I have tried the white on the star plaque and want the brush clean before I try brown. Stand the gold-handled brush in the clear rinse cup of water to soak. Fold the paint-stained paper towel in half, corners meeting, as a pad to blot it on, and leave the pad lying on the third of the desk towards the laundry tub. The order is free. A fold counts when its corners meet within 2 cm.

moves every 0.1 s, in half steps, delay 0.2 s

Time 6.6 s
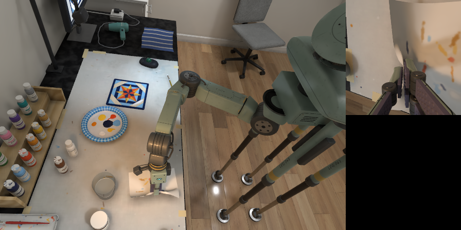C551 R517711328506593464486537592002e549669435

R490514563456500493500
R492526562456500493500
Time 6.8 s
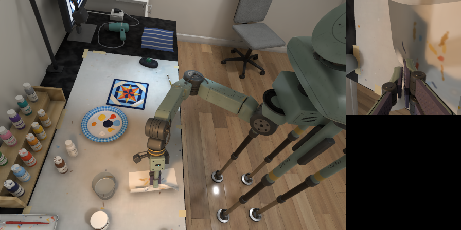C551 R516710333507588452487548587002e553674440

R491534556460498493500
R493534544467498494500
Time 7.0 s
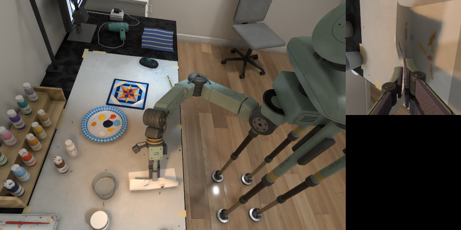C551 R515711340509578439488562577002e561684448

R494532533474500496500
R497522519484500498500
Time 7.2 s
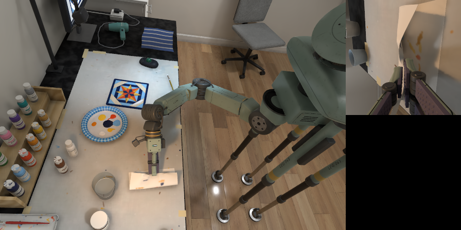C551 R514715347512565425490576565002e573699452

R499510509493500499500
R499502503
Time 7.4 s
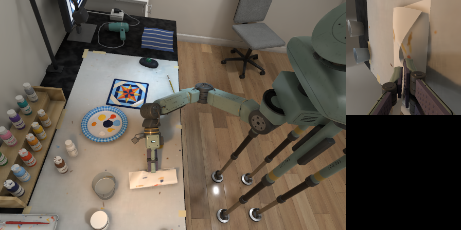C551 R513718350512558420491581558002e576704452

hold
hold
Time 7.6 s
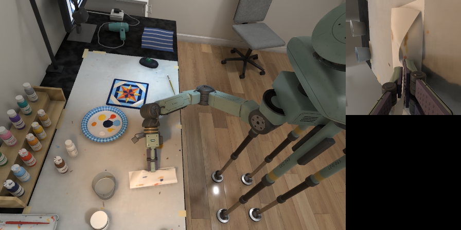C551 R513719351513557419491582556002e577705452

hold
R500500500500500500519
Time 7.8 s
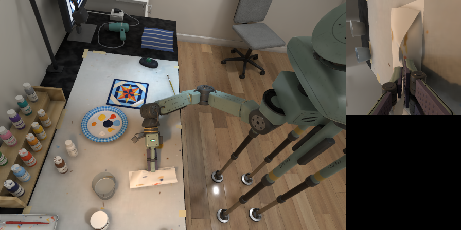C551 R513719351513557419491582557002e576704452

hold
hold
hold
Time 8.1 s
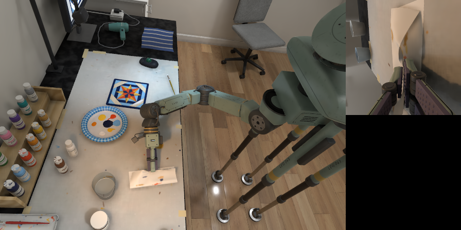C551 R513719351513557419491582557004e576704452

hold
hold
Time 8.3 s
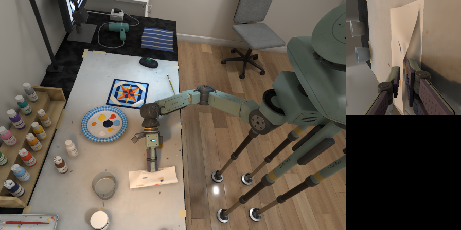C551 R513719351513557419491582557014e576704452

R500500500e499504498
R499490507509500501500e493486503
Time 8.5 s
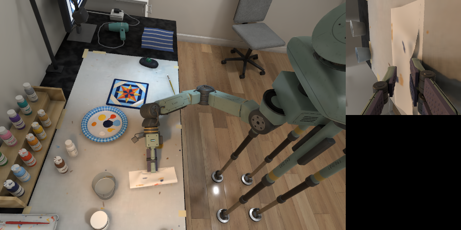C551 R513718351513557419491582557021e576704452

R497478514519500505504
R497466519531502511500
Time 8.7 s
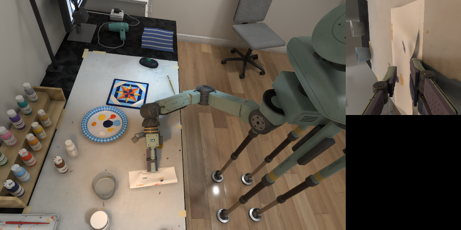C551 R513718351513558419491582557021e576704452

R500460520536506518505
R502462514536510528500
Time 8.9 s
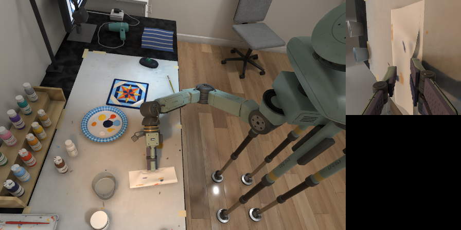C551 R513716352512563423490578562021e575701453

R505464507533514538500
R505466502532514541500
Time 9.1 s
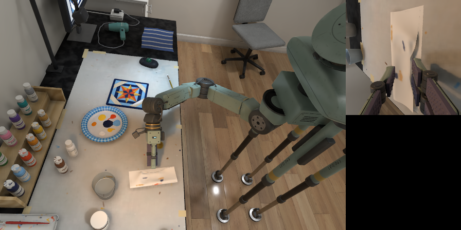C551 R513711355503575434486566574026e572688457

R505466502531514543504
R503468503531516543500
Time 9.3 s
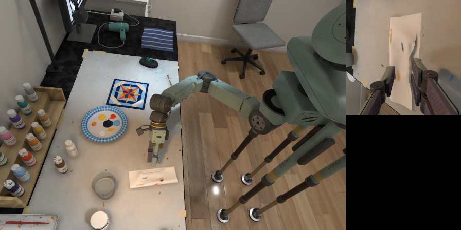C551 R513708355493581441482557580026e573684458

R504468505531516541500
R505470502528514536500
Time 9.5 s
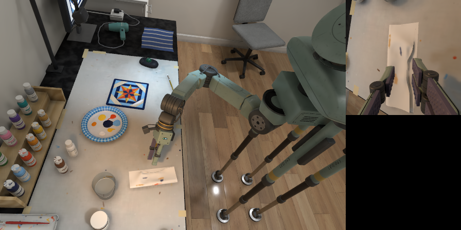C551 R514705355477585452479544587029e572675460

R505472502525512533500e480446483
R503478501520508526500
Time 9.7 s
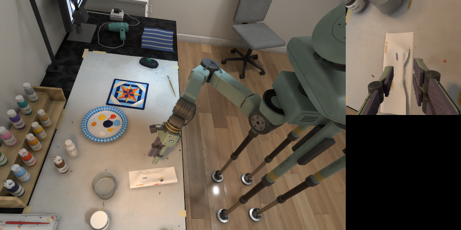C551 R514701356461585464478529593030e571667460

R501486502512506519503
R501494502
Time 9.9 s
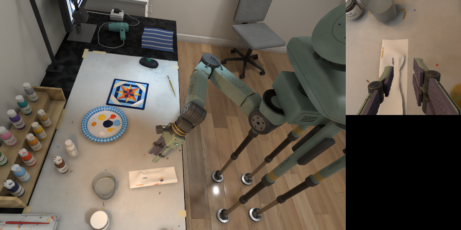C551 R515698356449582474480518596030e569661458

R500498500503500503500
hold
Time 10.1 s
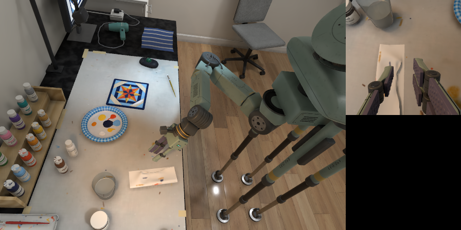C551 R515696356442579480481511598032e568657457

R500500500500500500500
hold
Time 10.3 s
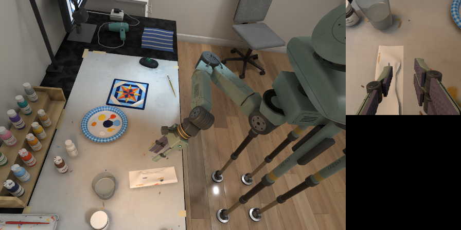C551 R515696356441579480481510598033e568657457

hold
hold
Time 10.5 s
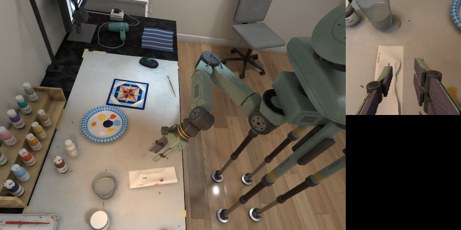C551 R515696356441579480481510598033e568657457

R499496522509494501500
R494490548520488502500
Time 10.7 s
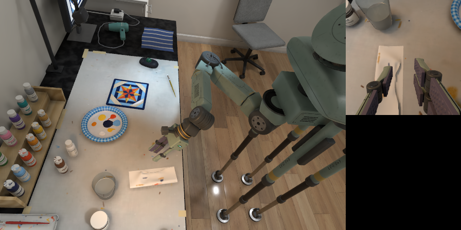C551 R515696356441579480481510598033e568657457

R489484576533480506500
R486480599543474508500
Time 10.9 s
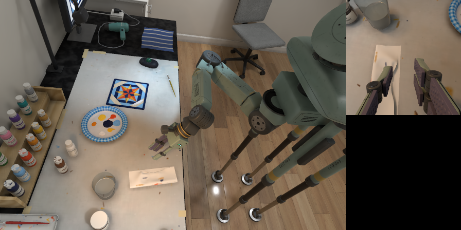C551 R514695361442579483477504597033e571655459

R487478614547470508500
R490476619549468508500
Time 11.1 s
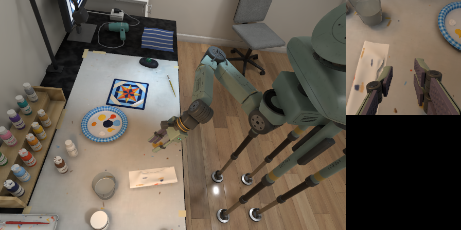C551 R513693371440580490468488594033e578650463

R496480623549468503500
R503484625550468501500
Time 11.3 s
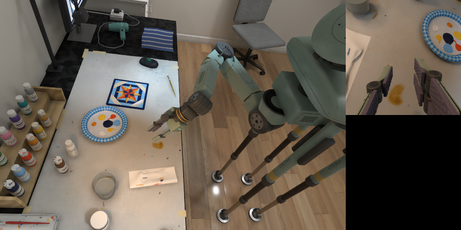C551 R512691384439579497458471586033e587646468

R511488623551468498500
R518492625550470494500
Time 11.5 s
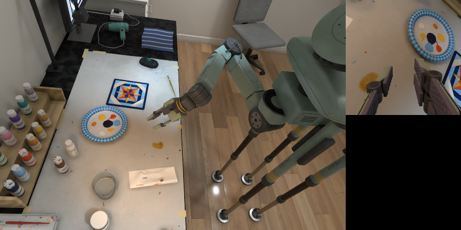C551 R512689394439579502451460577033e592645470

R525498622548470491500
R531502619544470486500
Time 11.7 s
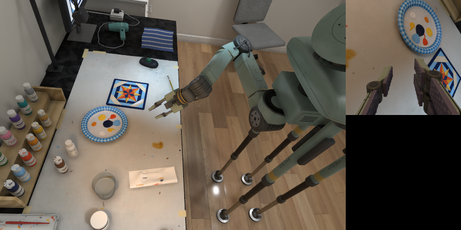C551 R513688407439579509442447562033e603642473

R537504614540468481500
R542506615536464476500
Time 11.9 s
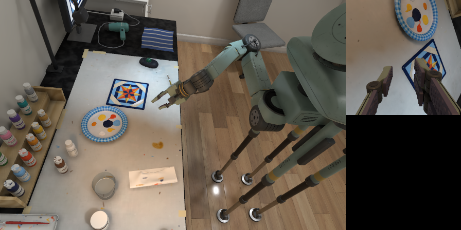C551 R516688420440579516434441546033e614639474

R547510611527462471500
R550514607522462465500
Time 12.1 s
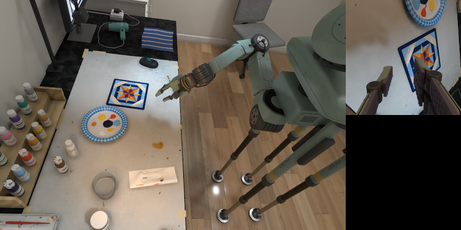C551 R520689432444581520425441529033e624638475

R554516601516460461500
R557518593510460457500
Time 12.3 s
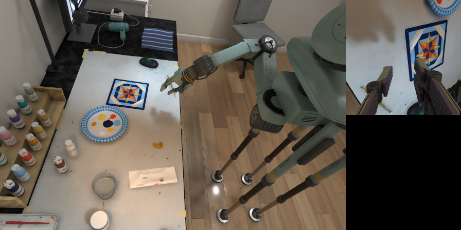C551 R526690444451585520416448513033e634638474

R556518587507462456500
R549516575507466460500
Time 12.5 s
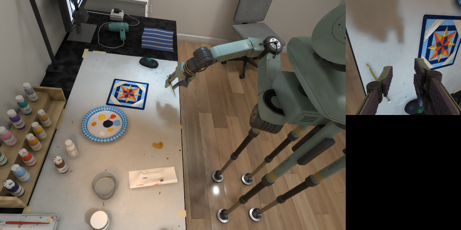C551 R531692455461590518408461497033e640638474

R537512556505474470500
R526510541503482477500
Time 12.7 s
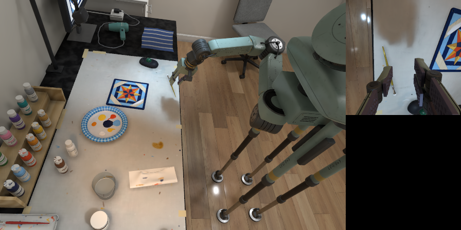C551 R537693464473595516404476484033e642638473

R513504521
R503502507
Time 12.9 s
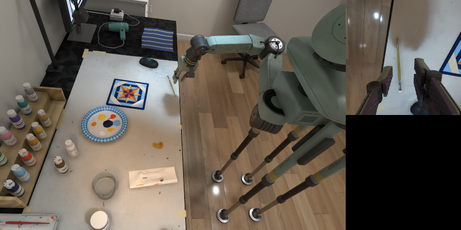C551 R541695469481597514404485475033e642637473

R500500500502500499500
hold
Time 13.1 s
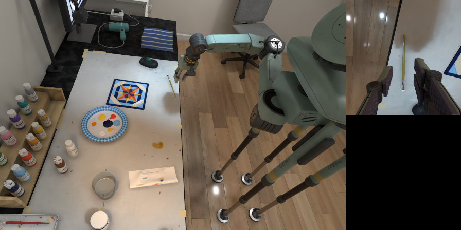C551 R542695471484598515404489473033e641637473

R498502501499500498500
R495518504496500495500
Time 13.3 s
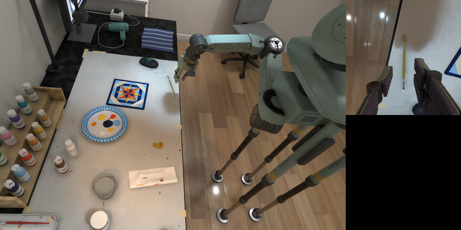C551 R542695471485598515404489473033e641637473

R490538507492500491497
R487556510488500488500
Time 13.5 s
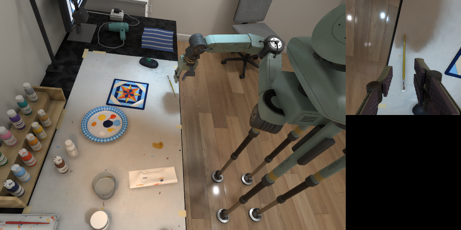C551 R542696471486598514404490473033e640637473

R486564513486500487500
R486564513486500487500
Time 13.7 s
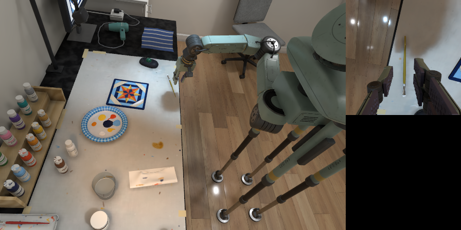C551 R541700472490599511404493473030e638639474

R487558510488500488500
R492550508492500492500
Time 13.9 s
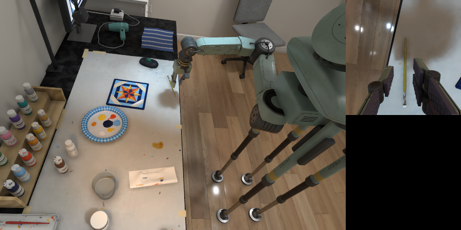C551 R539708474495600505404496474030e634642476

R495544504496500495500
R498536501
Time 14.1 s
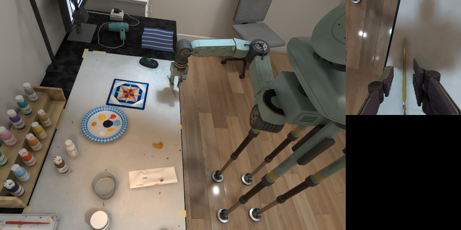C551 R538714474499600501404499474030e629646477

R499530498
R500518500
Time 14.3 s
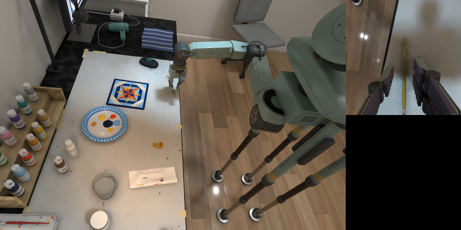C551 R537719475501600500404500474030e627649477

hold
hold
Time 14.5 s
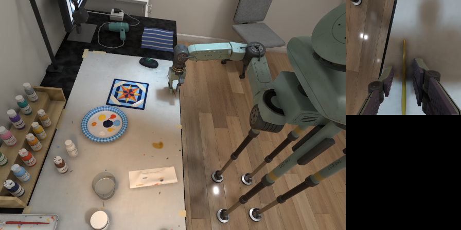C551 R537721475500600500404500474030e627650478

R501502502500500500476
hold
hold
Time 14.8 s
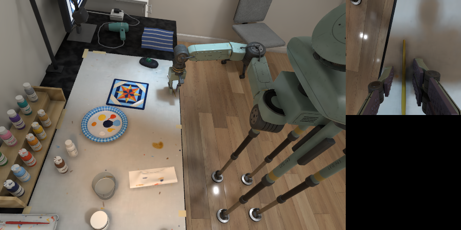C551 R537721475500600500404500474030e627650478

hold
hold
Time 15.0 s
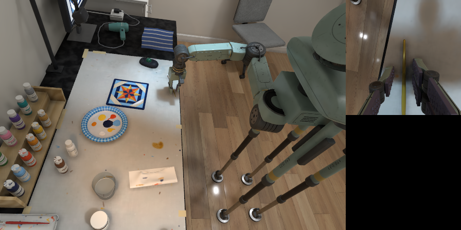C551 R537721475500600500404500474026e627650478

hold
hold
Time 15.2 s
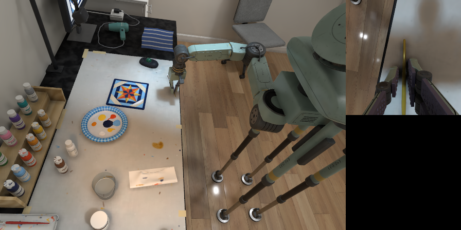C551 R538721475500600500404500474009e627651478

hold
hold
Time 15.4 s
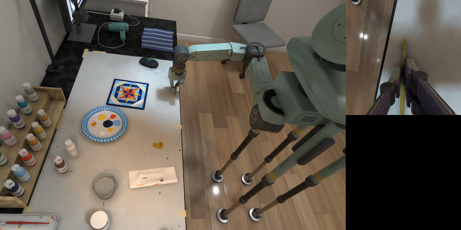C551 R538721475500600500404500474005e627651478

hold
R500476500
R497450497501500502500
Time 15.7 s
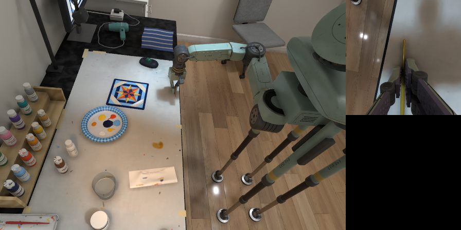C551 R538721475500600500404500474005e627651478

R480430483500506506500
R459426465498512512500
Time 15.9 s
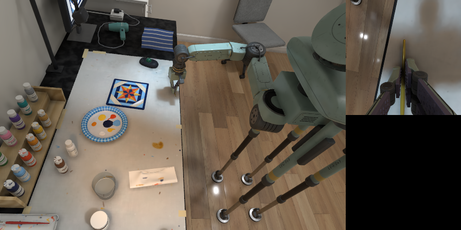C551 R537718475500600500404500474005e628648477

R435434443498520520500
R418444428496526528500
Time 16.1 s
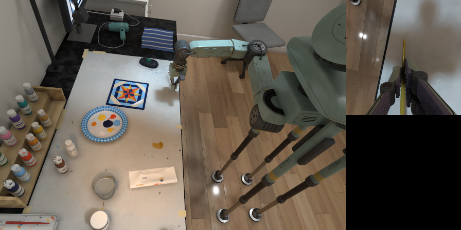C551 R536712473498600500403498475005e627646477

R410452421495528530500
R407454420495528530500
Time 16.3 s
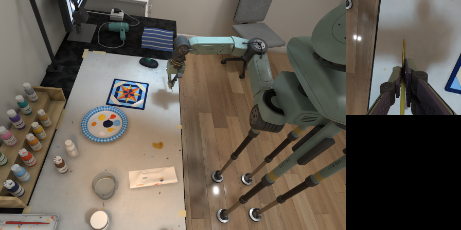C551 R527703466489599500402489485005e623643476

R409452417493528529500
R414454415492526527500
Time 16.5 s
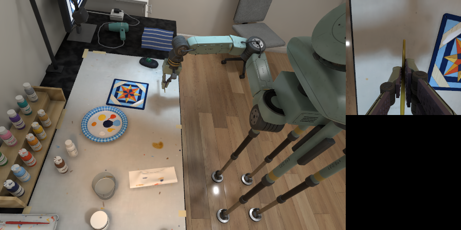C551 R520700460481598500402481492005e621642476

R419456411489526526500
R423458405485524526500
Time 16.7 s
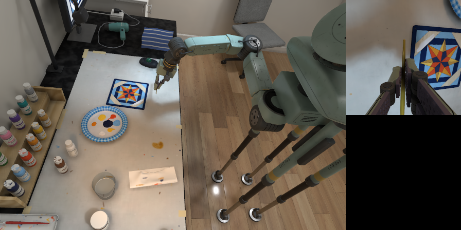C551 R510695451471596500404471503005e615640475

R426458401480524526500
R431458399479522522500
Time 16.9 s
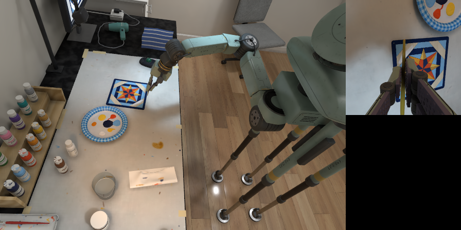C551 R501690441462592501408462513005e609638473

R437460396476522521500
R440462393474520520500
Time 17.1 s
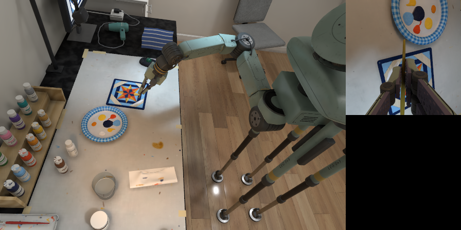C551 R493685431453588498414455524005e603637471

R444462387469518520500
R447464385468518518500
